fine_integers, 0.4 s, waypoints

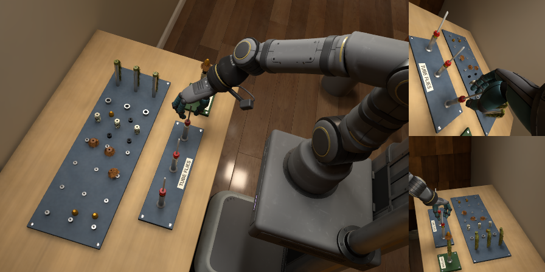R 398 -18 124, 3 -6 -100, 91 42 0, 20, tips 12 23 105, 20 55 105, 5 56 106. Base. Camera 345 479 802, 0 -55 -84, -95 -25 16
39832,-1783,12434,16550,26023,-525,2004,1237,2301,10493,2047,5526,10544,487,5604,10558,0,0,0

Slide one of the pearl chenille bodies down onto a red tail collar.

42415,-1181,18343,16603,26102,-545,2102,1250,2244,10492,2043,5590,10542,485,5587,10560,9,-10,-6
